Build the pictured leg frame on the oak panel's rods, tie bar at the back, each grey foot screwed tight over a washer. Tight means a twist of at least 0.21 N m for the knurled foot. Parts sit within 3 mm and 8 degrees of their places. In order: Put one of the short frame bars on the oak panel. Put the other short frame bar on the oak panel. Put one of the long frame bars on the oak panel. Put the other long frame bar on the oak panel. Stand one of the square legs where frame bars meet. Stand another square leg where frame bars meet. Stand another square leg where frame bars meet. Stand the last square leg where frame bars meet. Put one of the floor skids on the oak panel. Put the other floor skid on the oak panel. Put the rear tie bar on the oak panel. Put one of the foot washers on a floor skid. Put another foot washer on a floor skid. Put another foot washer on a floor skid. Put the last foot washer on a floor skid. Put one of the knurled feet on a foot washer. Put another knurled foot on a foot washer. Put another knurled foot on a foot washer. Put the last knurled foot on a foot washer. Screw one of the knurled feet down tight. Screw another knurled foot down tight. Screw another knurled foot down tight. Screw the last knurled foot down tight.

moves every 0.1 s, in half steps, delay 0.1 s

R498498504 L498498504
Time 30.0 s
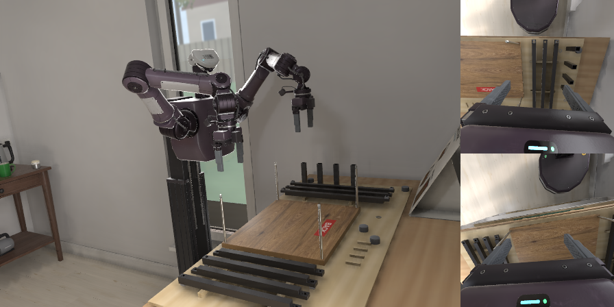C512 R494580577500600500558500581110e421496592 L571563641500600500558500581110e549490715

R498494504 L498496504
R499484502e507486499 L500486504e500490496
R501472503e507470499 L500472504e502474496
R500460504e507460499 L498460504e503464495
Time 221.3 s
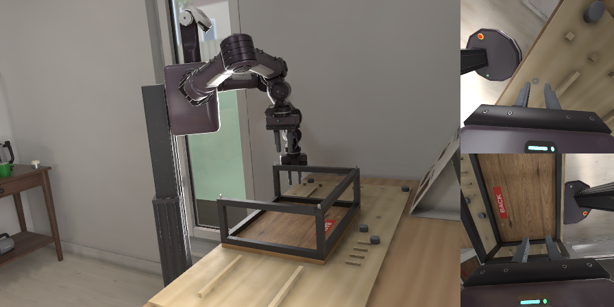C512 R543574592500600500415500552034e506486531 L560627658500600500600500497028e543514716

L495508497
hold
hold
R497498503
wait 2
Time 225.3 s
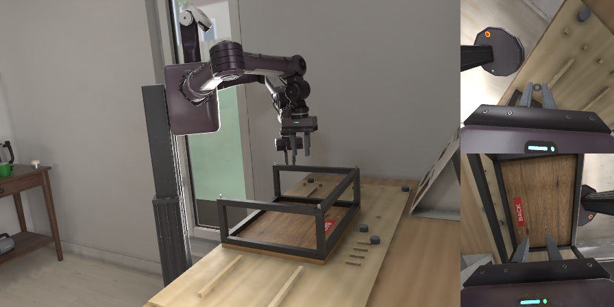C512 R554574570500600500414500552034e498491525 L555602651500600500600500498017e542500716

L447444443e500464452
L450458446e497462444
L456470453e497474450
L462482463
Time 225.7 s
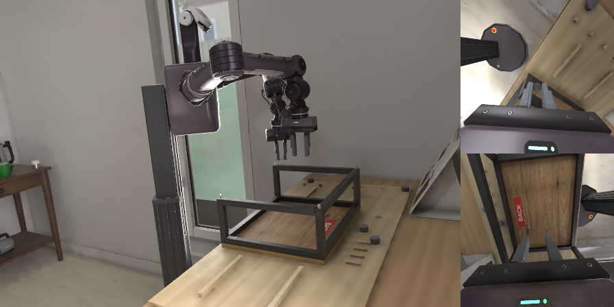C512 R554574570500600500414500552034e498491525 L544591639500600500600500498017e542493706

L471492471
L482506483
L490512493
L494508499
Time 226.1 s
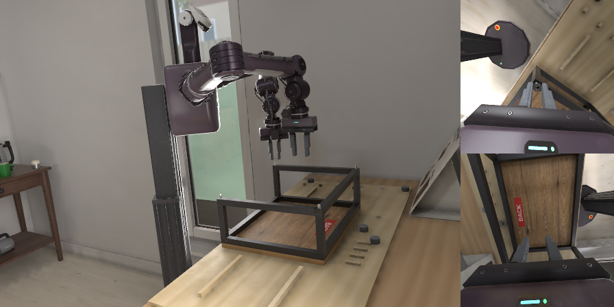C512 R554574570500600500414500552034e498491525 L539591633500600500600500498017e542494701

hold
hold
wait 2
R499498502
hold
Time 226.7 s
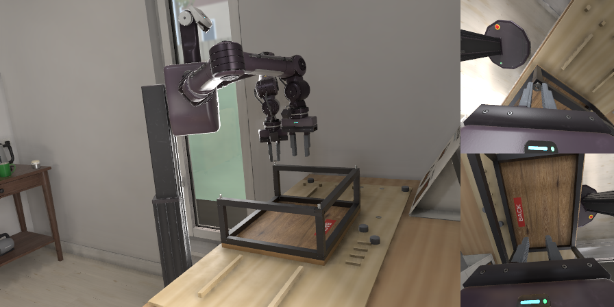C512 R554574570500600500414500552034e498491525 L538591633500600500600500498017e542494701

hold
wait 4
L500500500
hold
L499502502
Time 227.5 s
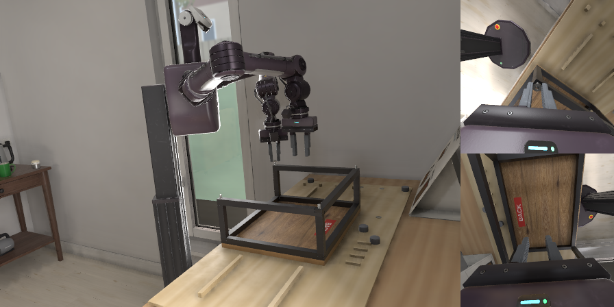C512 R554574570500600500414500552034e498491525 L539592632500600500600500498017e542494701

L497504501
L497506501
L498506504
L498504504
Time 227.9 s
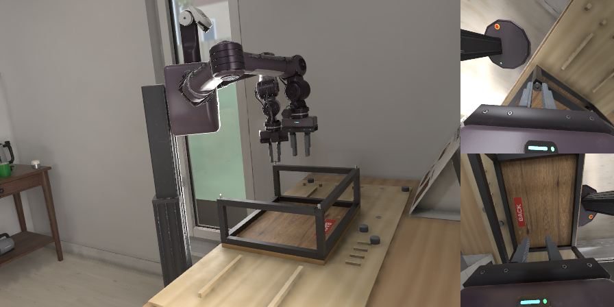C512 R554574570500600500414500552034e498491525 L539593632500600500600500498017e542495700

hold
hold
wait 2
L497504501
L497508503
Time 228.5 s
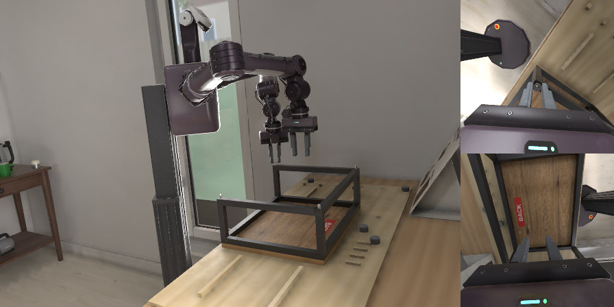C512 R554574570500600500414500552034e498491525 L539593632500600500600500498017e542496700

L497508503
L499508502
hold
hold
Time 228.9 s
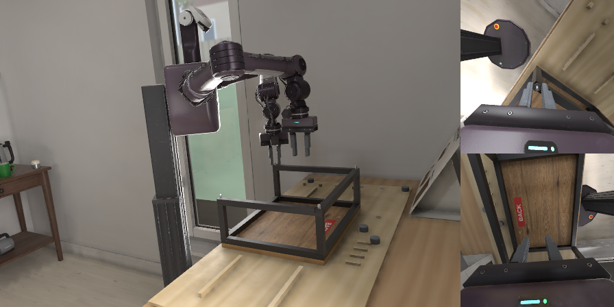C512 R554574570500600500414500552034e498491525 L539595632500600500600500498017e542497700

hold
L497500503500500500511
hold
hold
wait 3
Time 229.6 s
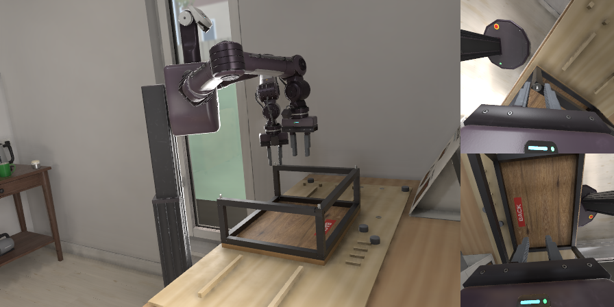C512 R554574570500600500414500552034e498491525 L539595632500600500600500498028e542497700

L499492506
L501482516
L504474530
R497496503 L507470547
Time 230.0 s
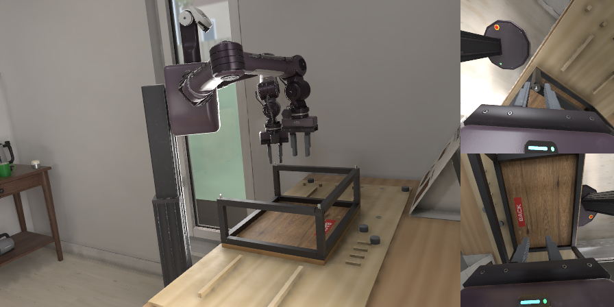C512 R554574570500600500414500552034e498491525 L540592636500600500600500498028e542495704

L509468566
L513468585500498500500e485474581
L515474597e478476591
L517480601e472484593
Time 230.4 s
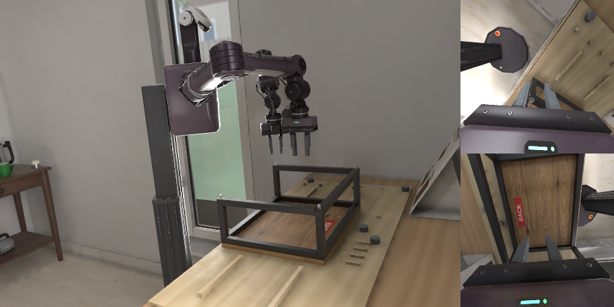C512 R554574570500600500414500552034e498491525 L543586653500600500600500499028e539490722

L515486593e470492583
L512490578e471494568
L510492560e475494550
L507492543
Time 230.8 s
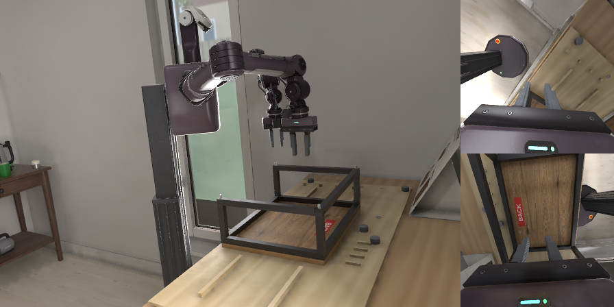C512 R554574570500600500415500552034e498491525 L546583670500600500600500499028e532488738

L503496528
L499498513500498500500
hold
hold
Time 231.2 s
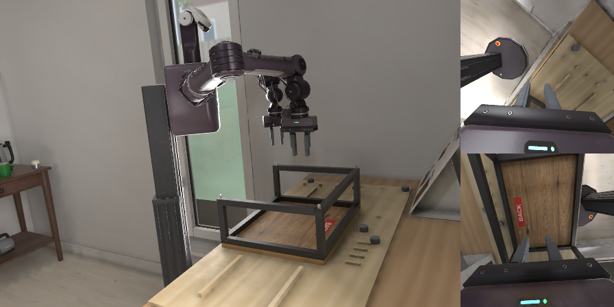C512 R554574570500600500415500552034e498491525 L547583674500600500600500500028e530488741

hold
B500501495
B500502486
B501504476
B501505466
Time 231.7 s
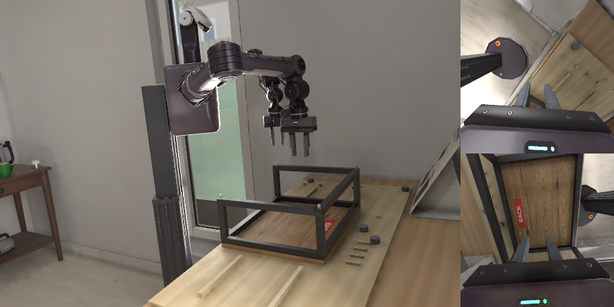C512 R552574568500600500416500554034e493491524 L548583672500600500600500497028e534488738

B501506457
B501507449
B502508443
B502509436
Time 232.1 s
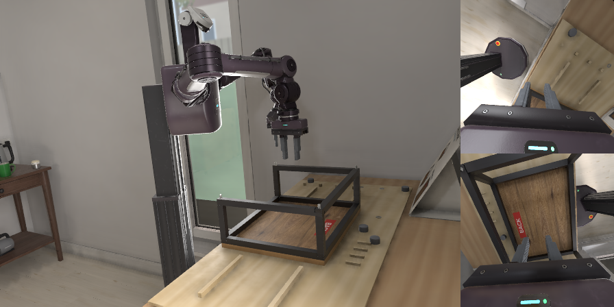C512 R541574557500600500424500565034e474491522 L551583661500600500599500483028e548488728

B502510430
B502511426
B502511423
B502511422
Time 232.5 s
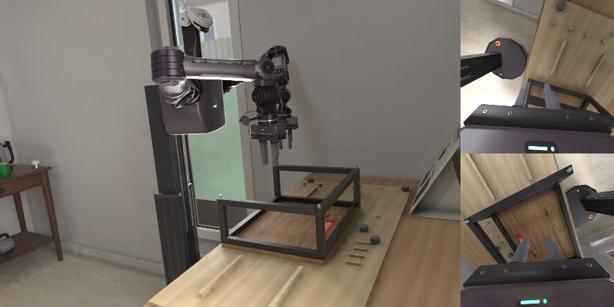C512 R520574545500600500440500580034e447491525 L552583643500600500592500462028e564488709

B502511421
B502511422
B502511424
B502511427
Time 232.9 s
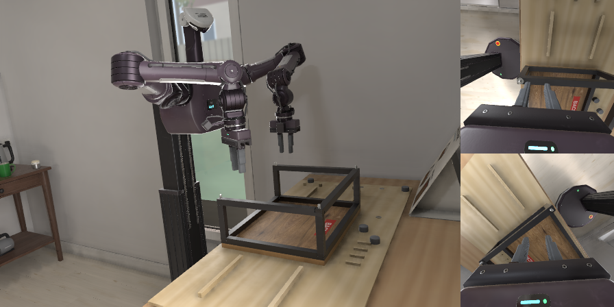C512 R494574536500600500462500592034e418491535 L549583624500600500581500441028e577488685

B502510432
B502509438
B502508445
B501507452
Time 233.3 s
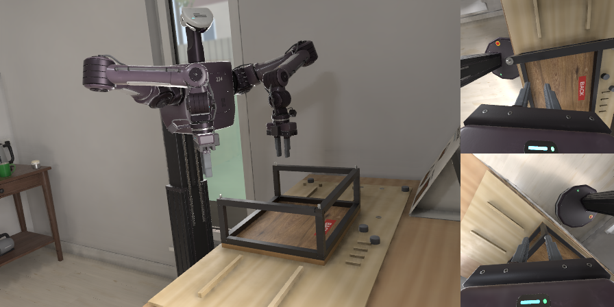C512 R472574534500600500481500598034e398491547 L543583609500600500567500426028e582488664

B501506460
B501504470
B501503479
B500502489
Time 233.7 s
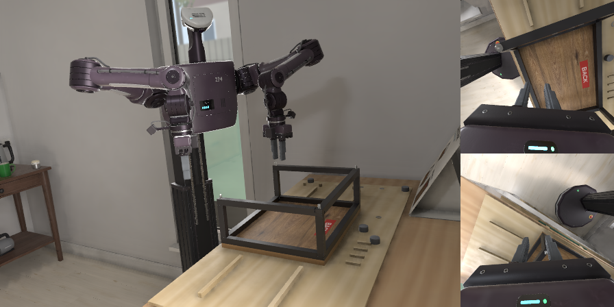C512 R459574535500600500492500600034e389491555 L538583601500600500558500419028e584488653

hold
hold
L512494508 B500500500
L525488514
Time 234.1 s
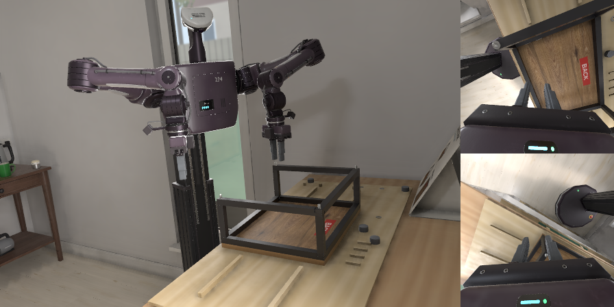C512 R458574535500600500493500600034e388491555 L538583601500600500557500418028e584488653

L539490520
L554496527
L573506534
L585514539
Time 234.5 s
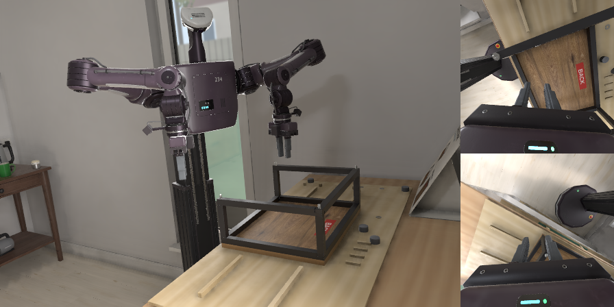C512 R458574535500600500494500600034e388491555 L548582605500600500557500418028e588489665

L591522542500498500500e516514569
L591526542
L591528542
L589528541
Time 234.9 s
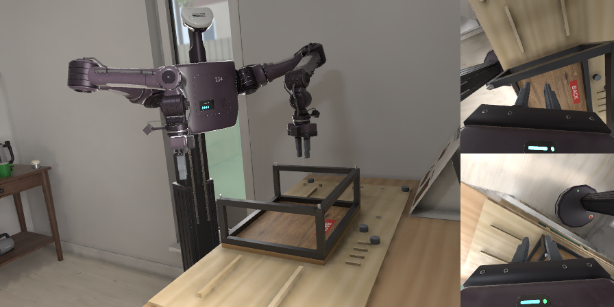C512 R458574535500600500494500600034e388491556 L569587613499600500558501418028e592493681

L589528541
L590528539e501516545
L589528541e499512535
L590528539499498497500e499516526
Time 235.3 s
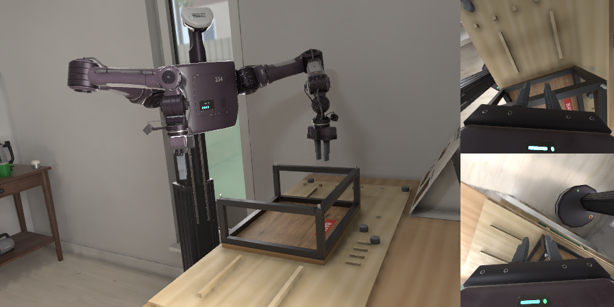C512 R458574535500600500494500600034e388491555 L589593622499600500558501418028e592498692

L588528538e500522520
L589528541e500524520
L589528541e500520509
L587528540e502522501
